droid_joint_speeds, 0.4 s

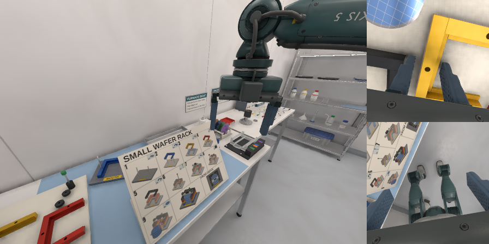R joints 133 20 -102 86 -50 97 -116, 413 -56 376, 0 0 -100, 0 -100 0, 110. L joints 94 126 -110 101 84 -73 24, 136 628 25, 0 1 -100, 75 -67 0, 38. Torso joints 412. Base. Camera 119 19 522, 88 19 -44, 21 -98 0

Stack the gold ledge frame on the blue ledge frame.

[0.00, 0.00, 0.00, 0.00, 0.00, 0.00, 0.00, 0.00, 0.00, 0.00, 0.00, 0.00, 0.00, 0.00, 0.00, 1.00, 0.000, 0.000, 0.000, 0.000]
